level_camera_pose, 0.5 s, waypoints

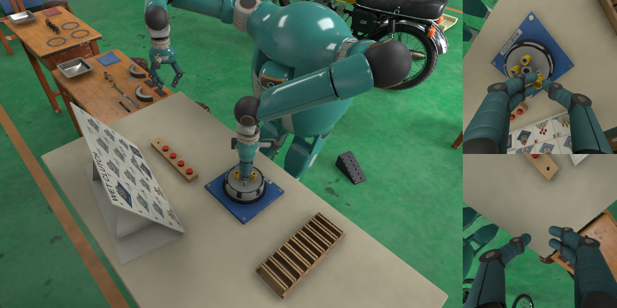R -220 654 971, 0 100 1, -100 0 6, 28, tips 0 -23 146, 12 22 147, -12 22 147. L 51 707 607, 1 100 7, -8 7 -99, 6, tips 0 11 145, 12 -12 146, -12 -13 146. Base. Camera 848, 1 72 69, 100 -1 0
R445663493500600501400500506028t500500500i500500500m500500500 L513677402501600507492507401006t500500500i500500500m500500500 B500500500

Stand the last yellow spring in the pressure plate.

Rt500499500i500501500 L512681403503600506492507401000t500488494i500509496m500510496
